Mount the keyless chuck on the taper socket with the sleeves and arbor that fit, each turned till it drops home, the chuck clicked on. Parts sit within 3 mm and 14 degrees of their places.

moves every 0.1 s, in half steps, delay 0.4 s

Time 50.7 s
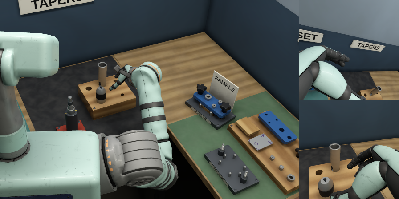C542 R492725514438577516526500597035t513507605i513572606m505537562e529733424 L400651477586540533544477413081t513510603i518411604m503411605e319657399

hold
R494504500
R489512502
R480524505
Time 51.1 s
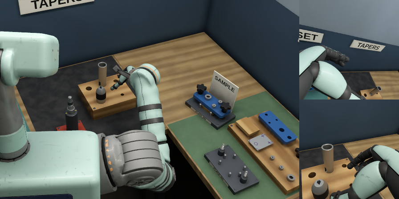C542 R493725514439577519530500595035t513507605i513572606m505537562e528733423 L400651477586540533544477413081t513510603i518411604m503411605e319657399

R471534507
R469538507
R469538507
R471534507
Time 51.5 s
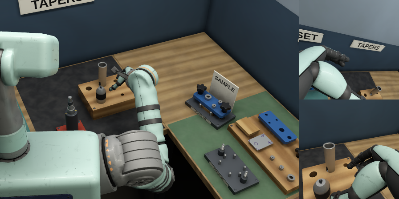C542 R490729515439577519530500595035t513507605i513572606m505537562e526734423 L400651477585540533544477413081t513510603i518411604m503411605e319657399

R476530506
R481522504
R487514501
R494506500
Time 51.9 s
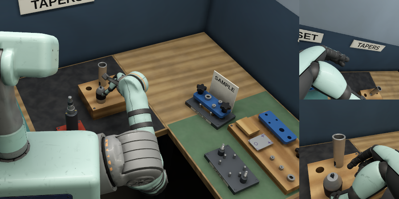C542 R483737517439577519530500595035t513507605i513572606m505537562e522736422 L400651477586540533544477413081t513510603i518411604m503411605e319657399

hold
R501498499
hold
hold
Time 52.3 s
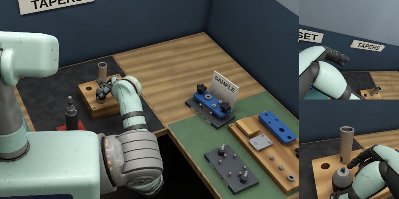C542 R480741518439577519530500595035t513507605i513572606m505537562e520736421 L400651477586540533544477413081t513510603i518411604m503411605e319657399

hold
Rt500504500i500497500
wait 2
Rt500504500i500497500
Ri500496500
Rt500504500
Rt500504500i500495500
Rt500504500i500494500
Rt500504500i500494500
Rt500500499i500493500
Rt500501499i500497499
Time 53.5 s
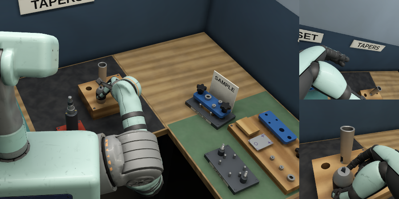C542 R480742518439577519530500595026t513513605i513566606m505537562e520736421 L400651477586540533544477413081t513510603i518411604m503411605e319657399

Rt500507499i501492498
Rt501514498i502488497m500500497
Rt501518497i502485496
R503494497
